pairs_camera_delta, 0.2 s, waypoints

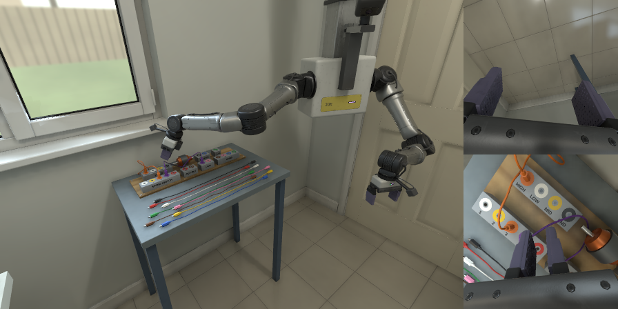R -303 4 1065, -43 80 42, 7 -43 90, 17. L 619 181 954, 5 90 43, -99 11 -12, 94. Base. Camera 1371, -5 -90 -43

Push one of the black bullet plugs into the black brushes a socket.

R: position x=+60 y=-17 z=+6 rotation rx=-0.2 ry=+0.9 rz=-12.4 | L: position x=+0 y=+0 z=+0 rotation rx=+0.0 ry=+0.0 rz=+0.1 | base forward=+0 left=+0 turn_left=+0.0
